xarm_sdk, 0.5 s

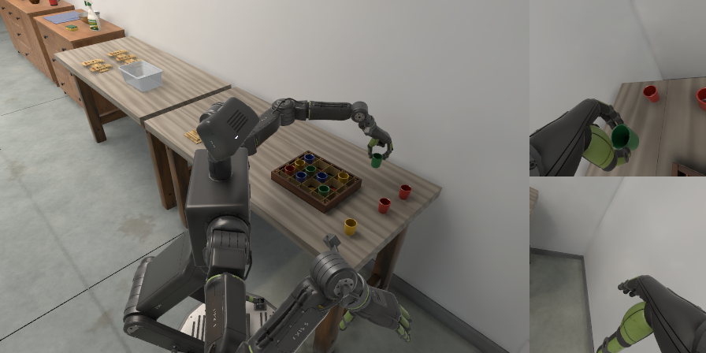R 350 -431 291, 0 0 -100, 100 0 0, 96, tips 15 -12 123, 21 106 124, 4 106 125, -13 107 122, -28 104 102. L 638 400 135, 0 1 -100, -100 7 0, 38, tips 15 -19 124, 24 -71 126, 6 -71 125, -10 -42 58, -22 -41 53. Base. Camera 111 -837 1012, 3 79 -62, 100 -5 0
right.set_servo_cartesian([349.9, -431.0, 291.5, -179.9, -0.1, 90.0])
right.set_gripper_position(850)
right.move_thumb(15.0, -12.0, 123.1)
right.move_index(21.1, 105.6, 124.2)
right.move_middle(3.9, 106.3, 125.3)
right.move_ring(-12.5, 106.7, 121.6)
right.move_little(-28.1, 104.4, 102.2)
left.set_servo_cartesian([637.7, 399.6, 135.2, -179.8, 0.4, -94.3])
left.set_gripper_position(333)
left.move_thumb(14.9, -18.6, 124.1)
left.move_index(23.8, -71.3, 125.5)
left.move_middle(6.0, -71.1, 125.2)
left.move_ring(-9.9, -41.6, 58.2)
left.move_little(-21.6, -41.1, 52.6)
base.move(0.0, 0.0, 0.0)

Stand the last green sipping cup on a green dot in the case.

right.set_servo_cartesian([349.4, -430.7, 291.7, -179.9, -0.1, 90.0])
left.set_servo_cartesian([516.8, 409.8, 140.3, -180.2, -0.2, -94.8])
left.set_gripper_position(202)
left.move_thumb(15.3, -25.5, 124.0)
left.move_index(23.5, -67.0, 124.5)
left.move_middle(6.0, -68.6, 124.5)
left.move_ring(-10.0, -41.5, 58.2)
left.move_little(-20.8, -40.3, 53.4)
base.move(-0.1, 0.1, 0.0)
